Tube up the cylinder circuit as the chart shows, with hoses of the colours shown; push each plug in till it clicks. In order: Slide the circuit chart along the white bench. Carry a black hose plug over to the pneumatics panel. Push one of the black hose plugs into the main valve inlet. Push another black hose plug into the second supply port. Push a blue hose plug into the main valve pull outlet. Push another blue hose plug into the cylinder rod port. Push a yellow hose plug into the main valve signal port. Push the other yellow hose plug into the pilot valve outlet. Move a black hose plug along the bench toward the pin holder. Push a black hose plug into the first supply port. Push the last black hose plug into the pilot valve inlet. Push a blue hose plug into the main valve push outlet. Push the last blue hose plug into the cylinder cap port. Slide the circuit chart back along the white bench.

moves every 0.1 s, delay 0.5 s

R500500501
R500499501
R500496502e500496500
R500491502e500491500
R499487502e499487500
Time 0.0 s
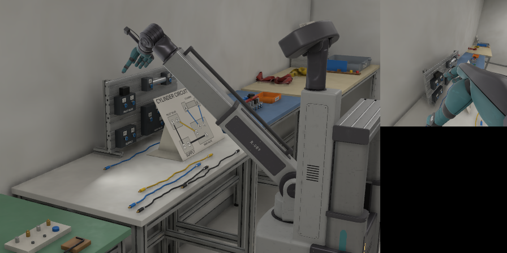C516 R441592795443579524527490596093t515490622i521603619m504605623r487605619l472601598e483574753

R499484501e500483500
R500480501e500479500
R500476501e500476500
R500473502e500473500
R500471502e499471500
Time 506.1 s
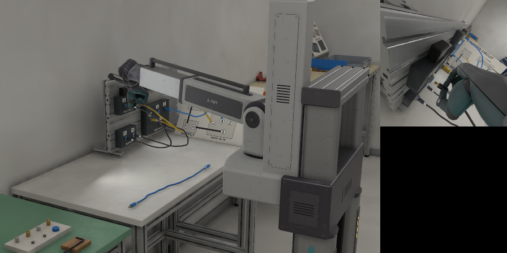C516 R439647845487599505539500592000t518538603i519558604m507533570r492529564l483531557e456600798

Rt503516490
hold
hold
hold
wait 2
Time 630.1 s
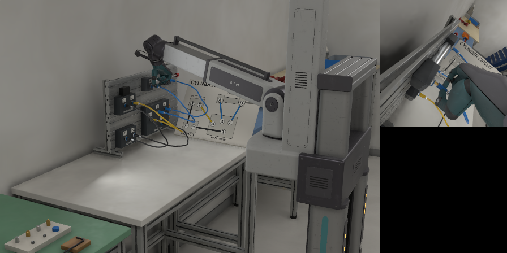C516 R463634890486598488549517585000t520537603i520558604m507532570r492528564l483531556e477585854

Rt502515489i503485491
Rt502516487i504484489
hold
hold
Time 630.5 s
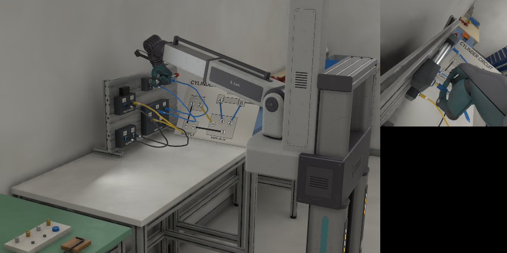C516 R463634891486598489549517585000t518537603i519558604m507532570r492528564l483531556e477585854

Ri503485490
hold
hold
hold
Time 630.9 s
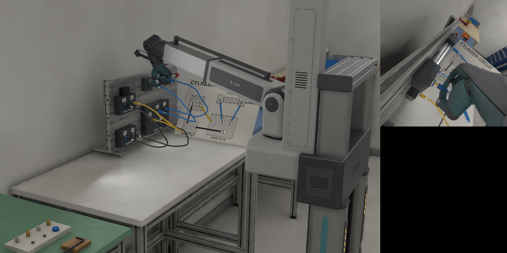C516 R462633891486598489549517585000t518537604i519557604m507532570r492528564l483531556e477585854

hold
hold
hold
hold
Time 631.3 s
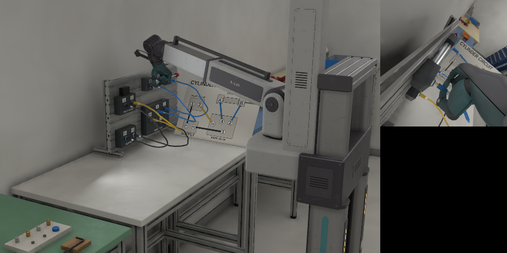C516 R463633891486598489549517585000t518538604i519557604m507532570r492528564l483531556e477585854

hold
R500500500500498500500
R502500498500496500500
R503500498500496500500t501515488i502486491
R503500498499497500500t500510492i501491495m500500499l501500500
Rt500507494i501494497
Ri501493497
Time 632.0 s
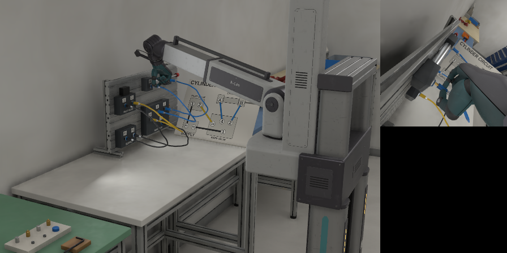C516 R463633891486598489549517585000t518538604i520557604m507532570r492528564l483531556e477585854

hold
Ri501492496
hold
hold
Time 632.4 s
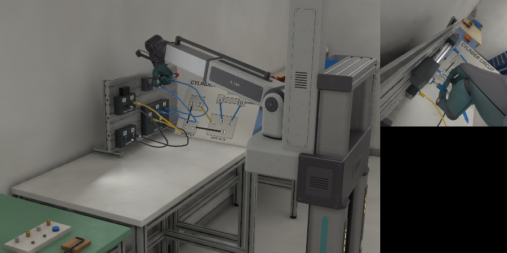C516 R464633890486598487545518588000t519538604i519557604m507532570r492528564l483531556e479584853

hold
hold
hold
hold
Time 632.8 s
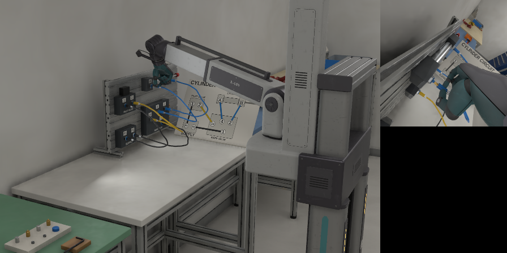C516 R464633889486598487544518588000t519538603i519558605m507532569r492528564l483531556e479584853

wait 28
Rt499507495i501491495m500500501l500500501
hold
hold
hold
hold
hold
hold
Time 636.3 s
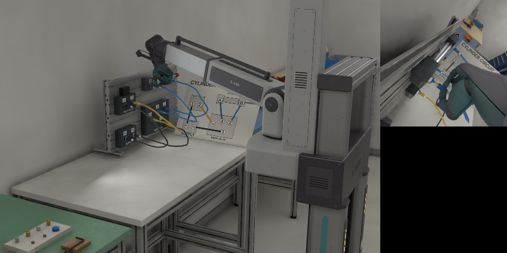C516 R464633889486598487544518588000t518537604i519558605m507532569r492528564l483531556e479584853

hold
hold
hold
hold
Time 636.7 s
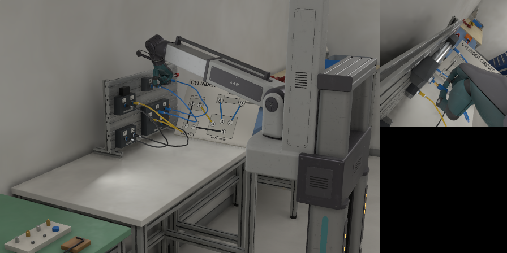C516 R464633889486598487544518588000t518537604i519558605m507532570r492528564l483531556e479584853

hold
hold
hold
hold
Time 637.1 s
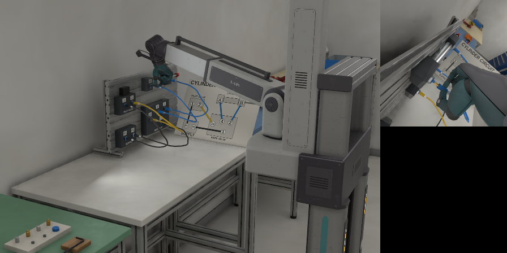C516 R464633889486598487544518588000t518537604i519558605m507532570r492528564l483531556e479584853

hold
hold
hold
hold
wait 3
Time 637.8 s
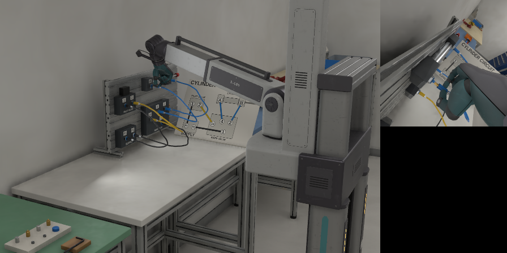C516 R464633889486598487544518588000t518537604i519558605m507532570r492528564l483531556e479584853

hold
hold
hold
hold
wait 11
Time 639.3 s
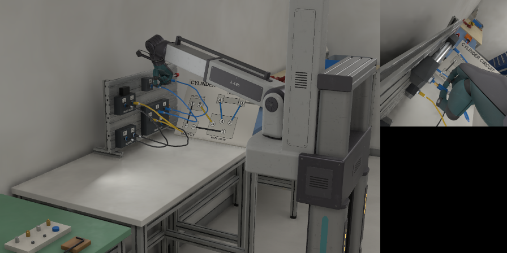C516 R464633889486598487544518588000t518537604i519558605m507532570r492528564l483531556e479584853

hold
hold
hold
hold
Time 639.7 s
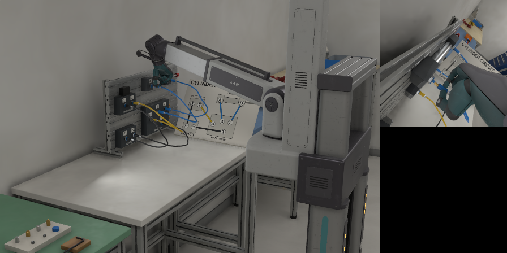C516 R464633889486598487544518588000t518537604i519558605m507532570r492528564l483531556e479584853

hold
hold
hold
hold
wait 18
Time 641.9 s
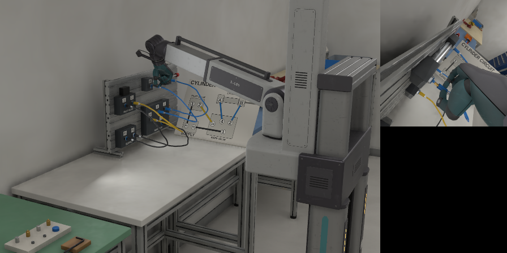C516 R464633889486598487544518588000t518537604i519558605m507532570r492528564l483531556e479584853

hold
hold
hold
hold
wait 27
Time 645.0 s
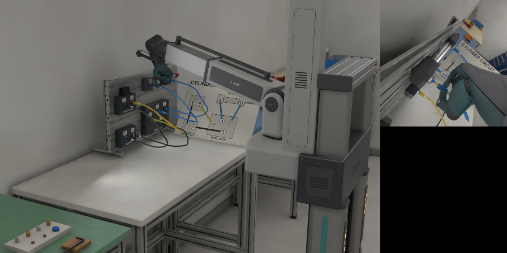C516 R464633889486598487544518588000t518537604i519558605m507532570r492528564l483531556e479584853

hold
hold
hold
hold
